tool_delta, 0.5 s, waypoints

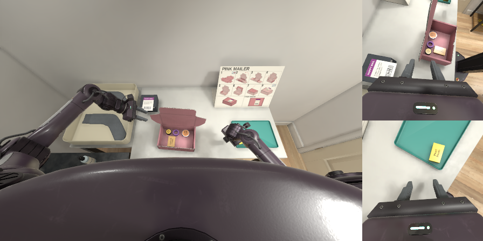R 300 765 265, 25 95 18, 56 1 -83, 54. L -207 654 361, 64 77 7, 12 -1 -99, 42. Base. Head 0 63. Camera 855, 0 89 45, 100 0 0

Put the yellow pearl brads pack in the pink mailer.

R569549541487494538500 L500500500500500500500 B500500500 E501500
